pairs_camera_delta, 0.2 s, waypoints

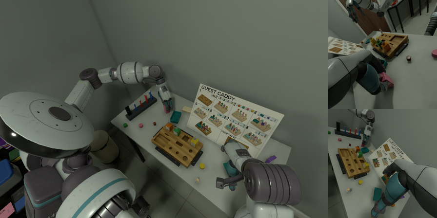R 250 220 568, 12 65 75, 10 -76 65, 119, tips 21 -14 152, 30 130 154, 6 130 155. L 18 -23 1047, 13 65 75, -50 -61 62, 29, tips 22 -32 153, 34 -82 154, 9 -82 154. Camera 1634, -13 -65 -74

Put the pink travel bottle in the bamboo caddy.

R: position x=+0 y=+0 z=+0 thumb thumb_x=+0 thumb_y=+0 thumb_z=+0 index index_x=+0 index_y=+0 index_z=+0 | L: position x=+0 y=-5 z=-16 rotation rx=-0.4 ry=-2.0 rz=-2.2 grip=-15 thumb thumb_x=+1 thumb_y=-18 thumb_z=-5 index index_x=-1 index_y=+8 index_z=-2 middle middle_x=-1 middle_y=+7 middle_z=-3
